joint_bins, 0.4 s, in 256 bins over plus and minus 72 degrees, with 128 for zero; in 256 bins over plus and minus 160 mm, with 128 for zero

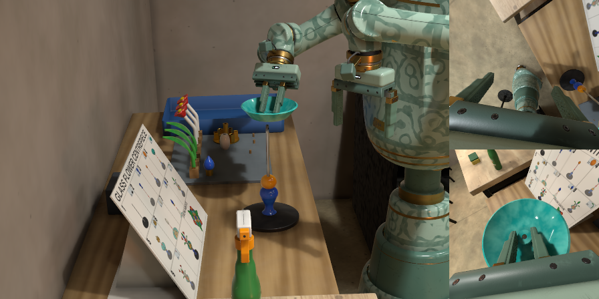R joints 57 32 -58 123 73 -88 -128, 454 -17 292, 46 54 -71, 76 -65 1, 25. L joints 117 67 -103 110 -118 118 -152, 409 345 360, -1 0 -100, 42 -91 0, 110. Torso joints 424. Base. Camera 1118 1500 847, -31 -88 -37, -94 35 -4

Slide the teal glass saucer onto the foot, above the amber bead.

127 124 126 122 124 130 125 36 128 128 128 128 128 128 128 255 128 128 128 128
